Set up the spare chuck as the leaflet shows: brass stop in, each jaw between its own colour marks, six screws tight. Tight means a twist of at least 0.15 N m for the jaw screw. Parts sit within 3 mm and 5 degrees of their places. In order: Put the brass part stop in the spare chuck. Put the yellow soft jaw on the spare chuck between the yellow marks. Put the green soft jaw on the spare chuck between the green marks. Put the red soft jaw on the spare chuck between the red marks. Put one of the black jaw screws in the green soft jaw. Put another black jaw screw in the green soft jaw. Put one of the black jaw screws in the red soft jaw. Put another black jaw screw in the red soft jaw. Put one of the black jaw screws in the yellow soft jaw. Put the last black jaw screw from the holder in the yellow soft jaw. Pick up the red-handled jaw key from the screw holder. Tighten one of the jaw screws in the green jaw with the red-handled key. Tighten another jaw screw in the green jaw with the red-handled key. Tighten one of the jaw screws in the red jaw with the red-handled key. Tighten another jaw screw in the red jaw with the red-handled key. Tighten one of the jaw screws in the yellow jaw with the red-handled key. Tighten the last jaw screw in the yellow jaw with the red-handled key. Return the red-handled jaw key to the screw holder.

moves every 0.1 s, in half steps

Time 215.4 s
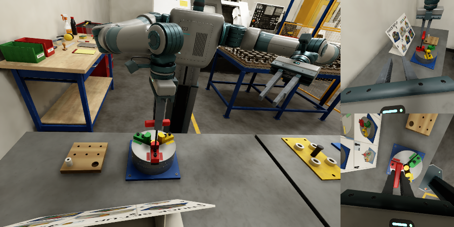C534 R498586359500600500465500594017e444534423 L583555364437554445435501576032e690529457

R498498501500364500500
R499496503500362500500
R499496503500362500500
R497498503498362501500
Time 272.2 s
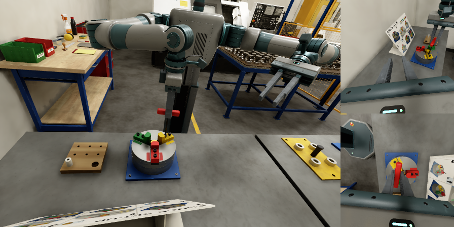C534 R507588379500600500486500401017e437532426 L583555364437554445435500576032e689529457

R496500502497638499500
R496500502499638498500
R496500502500638500500
R496500502500638500500e504502498
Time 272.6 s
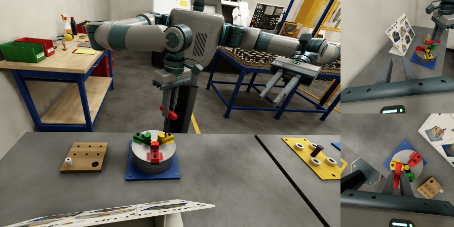C534 R507588379500600500418501443017e437533426 L583555364437554445435500576032e689529457

R499500503498638501500
R497500503498638501500
R497500503498636501500
R496498502500636500500
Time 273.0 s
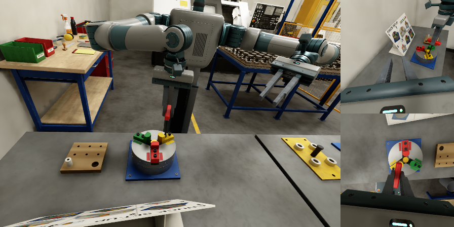C534 R507588379500600500401500511017e436534426 L583555364437554445435500576032e689529457

R496498502500638500500
R497498503500638500500
R497500503498638501500
R497500503498638501500
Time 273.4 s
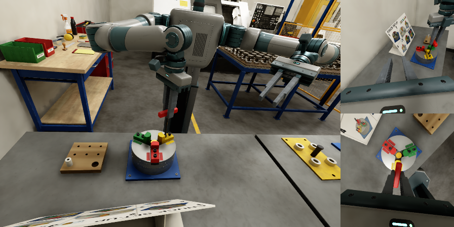C534 R507588379500600500449500586017e437535426 L583555364437554445435500576032e689529457

R497498503500630500500
R499490503500592500500e504492498
R499482503500540500500e505470496
R499480503500470500500e503458497
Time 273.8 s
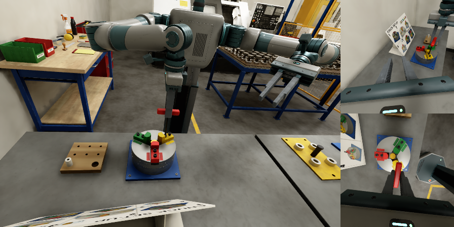C534 R507587379500600500495500600017e436534426 L582555364437554445435500576032e689529457

R497484503500414500500
R497492503500378500500
R497498503500366500500
R498500501500364500500
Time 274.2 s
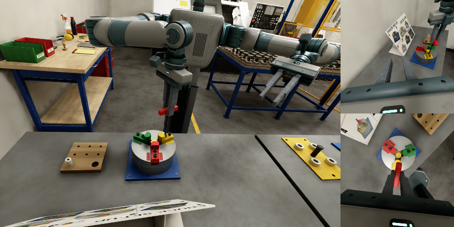C534 R507585379500600500440500580017e436530426 L583555364437554445435501576032e690529457

R498500501500364500500
R498498501500362500500
R499498503499362498500
R499498503499362498500
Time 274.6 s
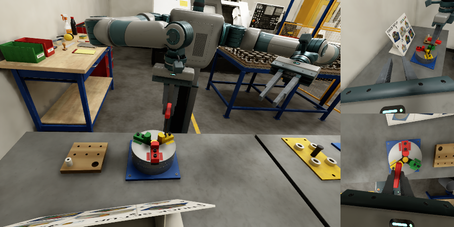C534 R507586379500600500400500500017e436530426 L583555364437554445435500576032e689529457

R499498503499362498500
R499498503500362500500
R499498503500362500500
R499498503500362500500
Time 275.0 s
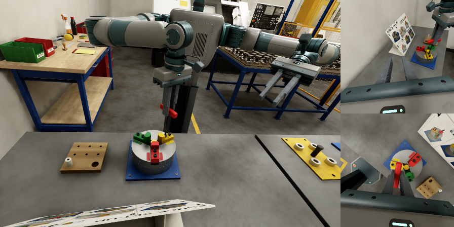C534 R507586379500600500432500427017e436529426 L583555364437554445435500576032e690529457

R499498503500362500500
R499498503500362500500
R497498503500362500500
R497498503500362500500
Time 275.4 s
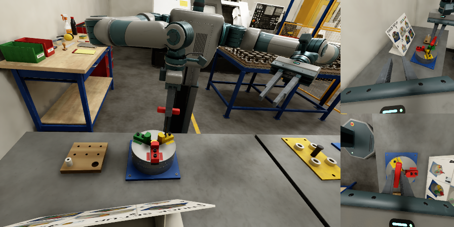C534 R507586379500600500508500400017e437529426 L583555364437554445435500576032e690529457

R497498503500362500500
R499498503500362500500
R499498503500362500500
R499498503500362500500
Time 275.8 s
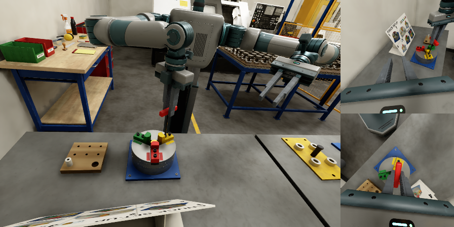C534 R507586379500600500578500438017e436529426 L583555364437554445435500576032e690529457

R497498503500362500500
R497498503500362500500
R497498503500362500500
R497498503500362500500
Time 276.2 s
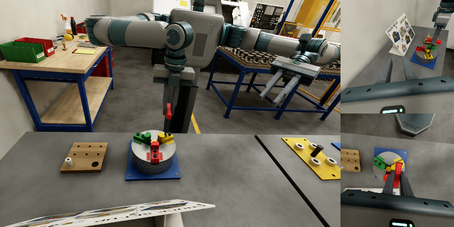C534 R507586379500600500599500516017e436529426 L583555364437554445435500576032e690529457

R497498503500370500500
R497498503500408500500
hold
hold
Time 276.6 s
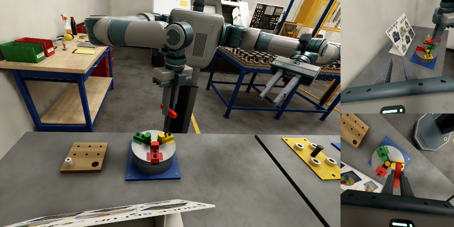C534 R507586379500600500579500561017e436529426 L583555364437554445435500576032e690529457

R499496503500496500500
hold
hold
R499500503
R499504503499500498500
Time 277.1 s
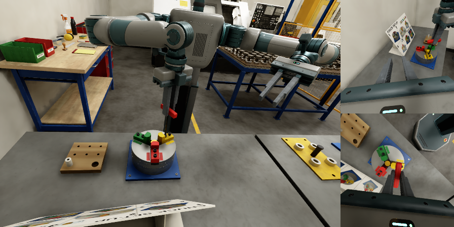C534 R507586379500600500578500562017e436529426 L583555364437554445435500576032e690529457

R499508503
R497510503499508498500
R497508503500546500500
R499504503500590500500
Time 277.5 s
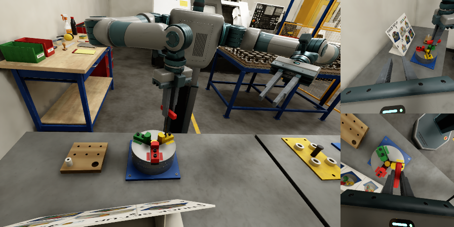C534 R507587379500600500580500560017e436530426 L583555364437554445435500576032e690529457

R499502503499622498500
R499500503499634498500
R499500503499638498500
R499500503499638498500
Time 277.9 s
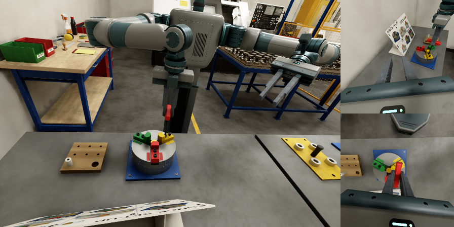C534 R507588379500600500599500484017e436530426 L583555364437554445435500576032e689529457

R500500500499638498500
R500500500499638498500e504500498
R498500501499638498500
R498500501499638498500
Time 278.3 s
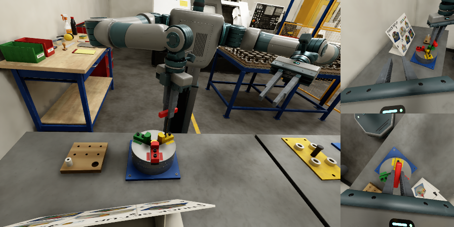C534 R507588379500600500555500417017e436530426 L583555364437554445435500576032e689529457

R498500501499638498500
R498500501499640498500
R498500501499640498500
R499500503499638498500
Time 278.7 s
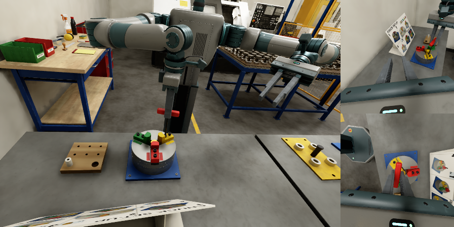C534 R507588379500600500476500403017e436531426 L583555364437554445435500576032e689529457

R499500503499638498500
R499500503499638498500
R498500501500638500500
R498500501500638500500
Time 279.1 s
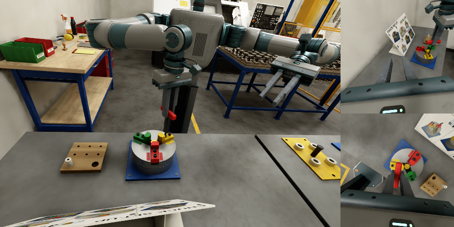C534 R507588379500600500412500452017e436532426 L582555364437554445435500576032e689529457

R498500501500638500500
R497500503497638499500
R497500503497638499500
R497500503499638498500
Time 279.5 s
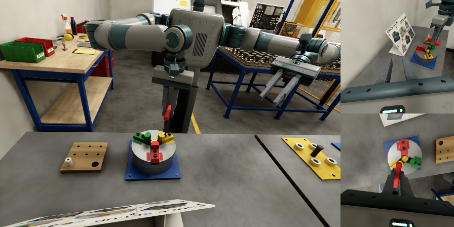C534 R507588379500600500405500532017e436533426 L583555364437554445435500576032e689529457

R499500503499638498500
R499500503500638500500
R499500503500638500500
R499498503500632500500
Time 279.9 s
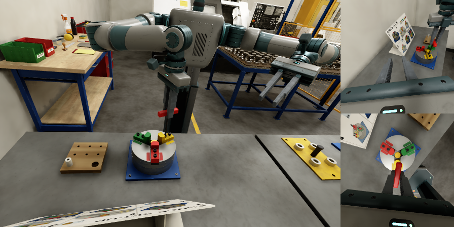C534 R507588379500600500459500591017e437534426 L583555364437554445435500576032e689529457

R499490503499594498500
R499482503499542498500
R496480502499470498500
R499484503500412500500
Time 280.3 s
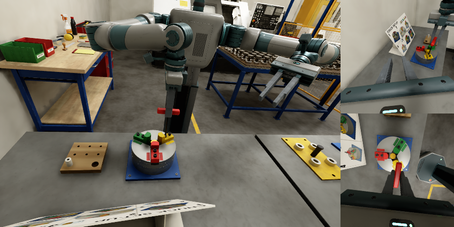C534 R507586379500600499492501600017e436534426 L582555364437554445435500576032e689529457

R497496503500378500500
R499498503500366500500
R498500501498364501500
R498498501498362501500
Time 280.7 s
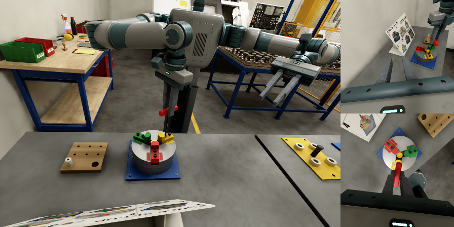C534 R507586379500600500426500567017e437533426 L583555364437554445435500576032e690529457

R497498503498362501500
R499498503500362500500
R499498503500362500500
R499498503500362500500
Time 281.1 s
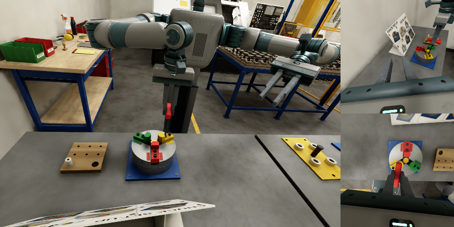C534 R507586379500600500400500491017e437532426 L583555364437554445435500576032e690529457

R499498503500362500500
R499498503500362500500
R499498503500362500500
R499498503499362498500
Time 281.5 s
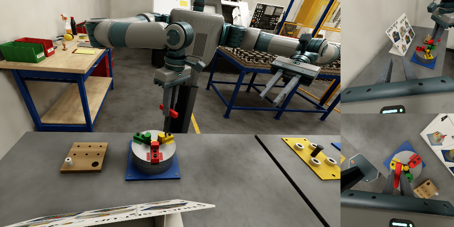C534 R507586379500600500431500428017e437531426 L583555364437554445435500576032e690529457

R497498503500362500500
R497498503500362500500
R497498503498362501500
R499498503500362500500
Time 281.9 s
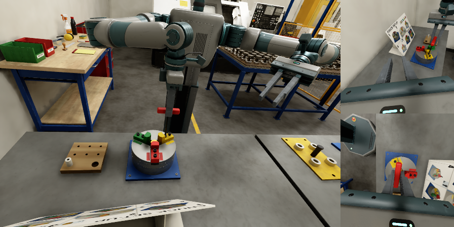C534 R507586379500600500517500401017e436531426 L583555364437554445435500576032e690529457

R499498503500362500500
R497498503500362500500
R497498503500362500500
R497498503498362501500
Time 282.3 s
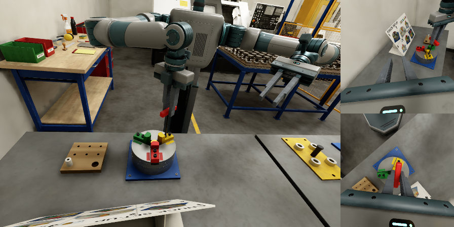C534 R507586379500600500578500437017e436530426 L583555364437554445435500576032e690529457

R497498503498362501500
R497498503498362501500
R497498503500364500500
R499498503501370502500
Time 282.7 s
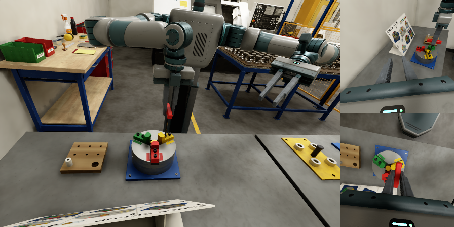C534 R507586379500600499597500524017e436530426 L583555364437554445435500576032e690529457

R499498503500408500500
hold
R497498503500484500500
R497498503
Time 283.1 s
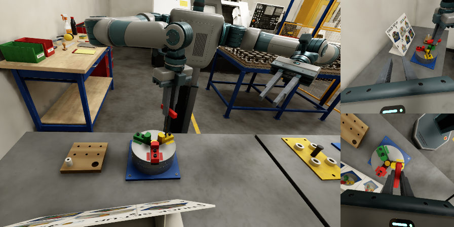C534 R507586379500600500580500561017e436530426 L583555364437554445435500576032e690529457

hold
hold
R499500503
R499502503
R499508503
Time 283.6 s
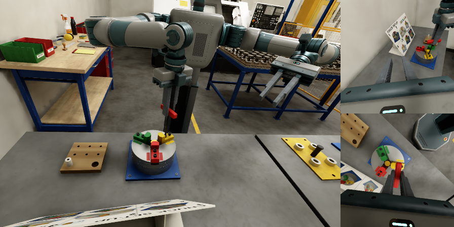C534 R507586379500600500579500561017e436530426 L583555364437554445435500576032e690529457

R497510503498508501500
R497510503500546500500
R499504503499590498500
R499500503499622498500
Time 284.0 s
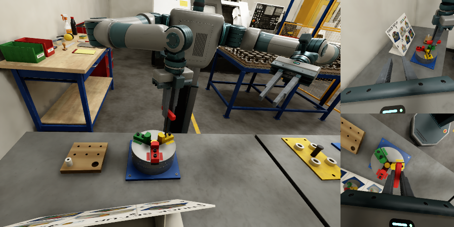C534 R507588379500600500591500541017e436531426 L583555364437554445435500576032e690529457

R499498503499634498500
R499498503499636498500
R498498501499638498500
R498498501499638498500
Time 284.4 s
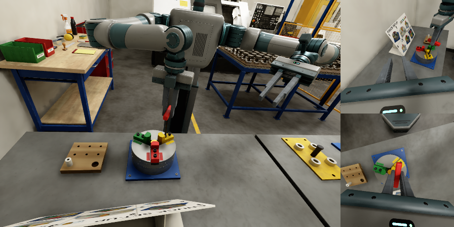C534 R507588379500600500593500463017e436532426 L583555364437554445435500576032e690529457

R500498500499638498500
R498498501499638498500e504502498
R498498501499638498500
R498500501499638498500
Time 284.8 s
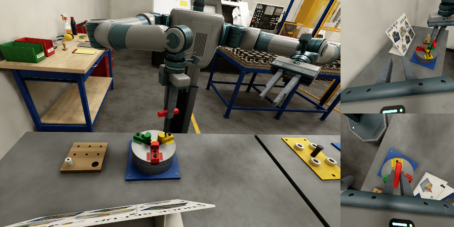C534 R507588379500600500536500407017e436532426 L583555364437554445435500576032e690529457

R498500501499638498500
R498500501499638498500
R499500503498638501500
R499500503498638501500
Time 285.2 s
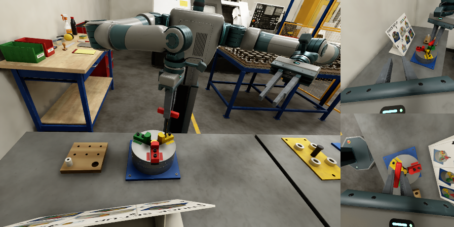C534 R507588379500600500465500406017e437533426 L583555364437554445435500576032e690529457

R499500503498638501500
R496500502499638498500
R496500502499638498500
R496500502499638498500
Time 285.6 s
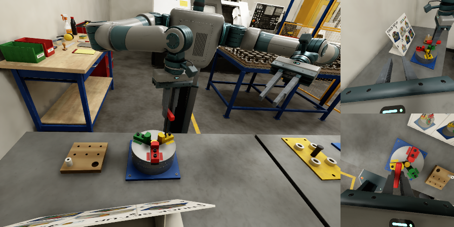C534 R507588379500600500404500471017e437534426 L583555364437554445435500576032e690529457

R497498503499638498500
R499498503498638501500
R499498503500638500500
R499500503500638500500
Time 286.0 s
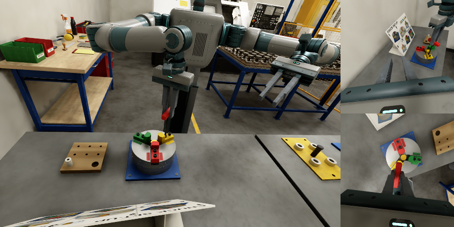C534 R507588379500600500414500551017e437535426 L583555364437554445435500576032e689529457

R497500503499638498500
R497500503499638498500
R497498503499630498500e500502500
R499490503500592500500
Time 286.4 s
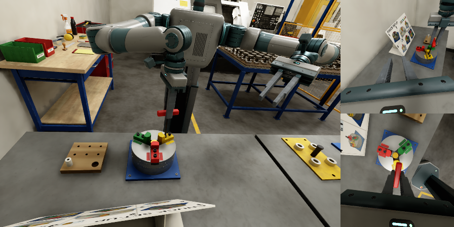C534 R507588379500600500478501598017e437537426 L583555364437554445435500576032e690529457

R499482503500540500500
R499480503500470500500e505470496
R499484503500414500500e501462497
R496494502498378501500e501468497
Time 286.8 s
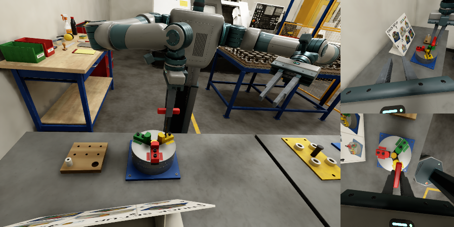C534 R507586379500600500477500597017e436532426 L583555364437554445435500576032e690529457

R496498502500366500500
R496498502500364500500
R498498501500364500500
R499498503498362501500
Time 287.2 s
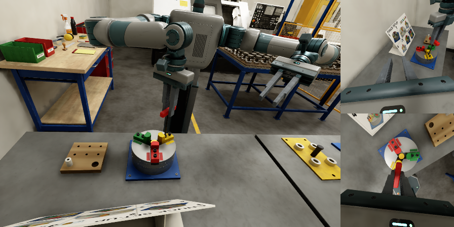C534 R506586379500600500419500559017e436530426 L583555364437554445435501576032e689530457

R499498503497362499500
R499498503500362500500
R499498503500362500500
R499498503500362500500
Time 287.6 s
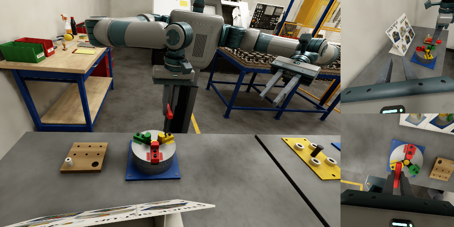C534 R507586379500600500404500471017e436530426 L583555364437554445435501576032e689530457

R499498503500362500500
R499498503500362500500
R499498503500362500500
R499498503500362500500
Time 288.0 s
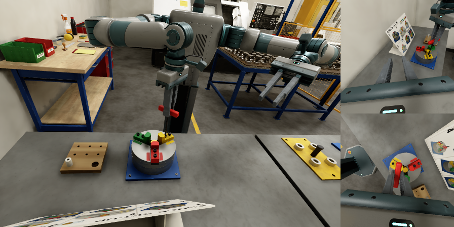C534 R507586379500600500456500410017e436530426 L583555364437554445435500576032e689530457

R499498503500362500500
R497498503500362500500
R497498503498362501500
R497498503498362501500
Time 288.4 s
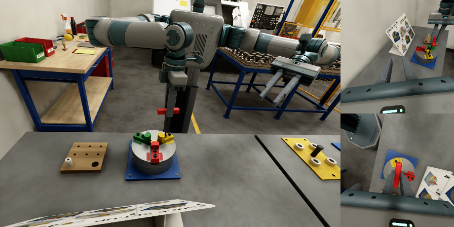C534 R507586379500600500536500407017e436530426 L583555364437554445435500576032e689530457

R497498503500362500500e503490501
R497498503500362500500
R499498503500362500500
R498500505500362500500
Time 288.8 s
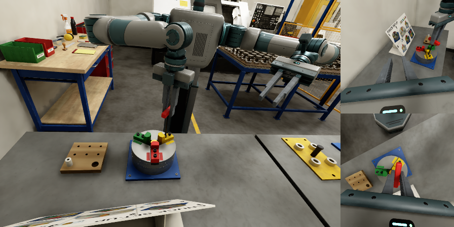C534 R507586379500600500593499464017e436528426 L583555364437554445435500576032e690529457

R497498503498362501500
R497498503498362501500
R497496503498370501500
R497498503501408502500
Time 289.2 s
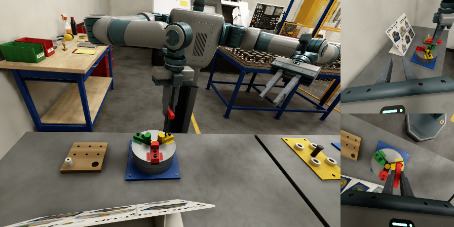C534 R507586379500600499590500543017e436528426 L583555364437554445435500576032e690529457

hold
hold
hold
hold
R499498503499498498500
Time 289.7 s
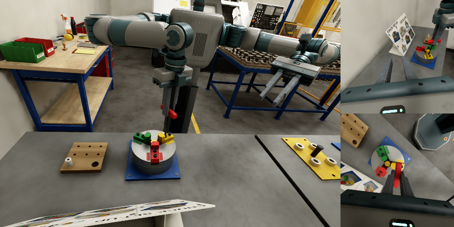C534 R507587379500600500580500560017e436528426 L583555364437554445435500576032e690529457

R499502503
R499506503
R499510503500506500500
R498508501500542500500
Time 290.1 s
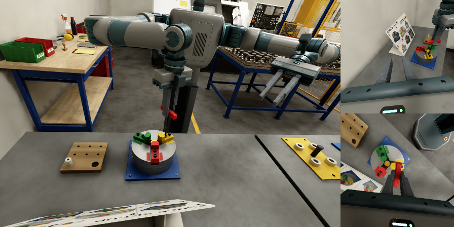C534 R507588379500600500580500561017e436529426 L583555364437554445435500576032e690529457

R499504503500584500500
R499500503499616498500
R499500503499626498500
R498500501499628498500
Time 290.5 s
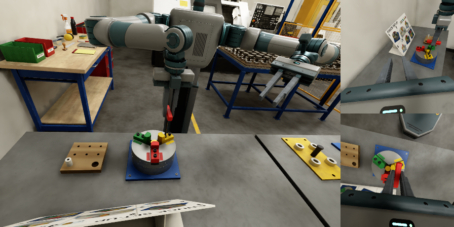C534 R507588379500600500600500507017e436530426 L583555364437554445435500576032e690529457

R498500501499630498500
R498500501499630498500
R498500501499630498500
R498500501499630498500
